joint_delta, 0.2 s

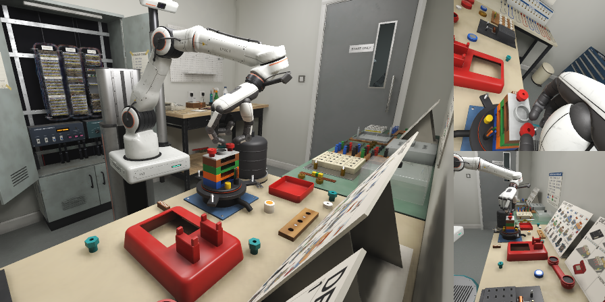R joints -23 27 79 -74 127 89, 589 89 172, -1 -4 -100, -35 -94 4, 15, tips 24 41 154, 24 92 157, 9 61 105, -14 57 94, -31 55 84. Torso joints 465. Base. Camera 1123 -361 361, -74 61 -29, 63 77 1

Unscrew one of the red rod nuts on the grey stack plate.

R515540446479593499493t500505500i501494500m500500500r500500500l501501500 B500500500
